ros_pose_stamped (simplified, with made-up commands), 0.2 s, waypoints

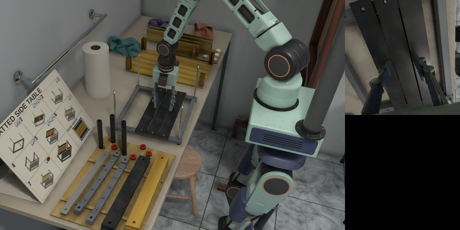R 455 -165 52, 0 0 -100, -100 -2 0, 54. Camera 135 1094 1049, 17 -76 -63, -96 -27 7
pose: {position: {x: 0.4551, y: -0.1652, z: 0.0520}, orientation: {x: -0.712, y: 0.702, z: -0.001, w: 0.000}}
gripper: {position: 0.0537}

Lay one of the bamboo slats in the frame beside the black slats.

pose: {position: {x: 0.4548, y: -0.1651, z: 0.0521}, orientation: {x: -0.712, y: 0.702, z: 0.000, w: 0.000}}
